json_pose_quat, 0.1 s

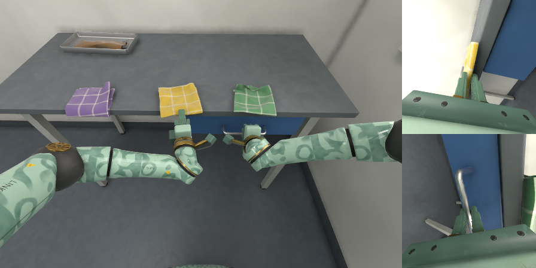R 591 -169 773, 82 -2 -57, 57 -1 82, 12. L 605 66 861, 99 12 0, 0 0 -100, 11. Base. Head 0 52. Camera 158 0 1324, 61 0 -79, 0 -100 0
{"right": {"position": [0.591, -0.169, 0.773], "rotation": [0.331, 0.632, 0.622, 0.322], "gripper": 0.012}, "left": {"position": [0.605, 0.066, 0.861], "rotation": [0.529, -0.531, 0.467, -0.469], "gripper": 0.011}, "base": [0.000, 0.000, 0.000], "head": [-0.002, 0.908]}

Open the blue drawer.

{"right": {"gripper": 0.000}, "left": {"position": [0.605, 0.066, 0.863], "rotation": [0.520, -0.539, 0.477, -0.459], "gripper": 0.000}, "head": [-0.001, 0.908]}
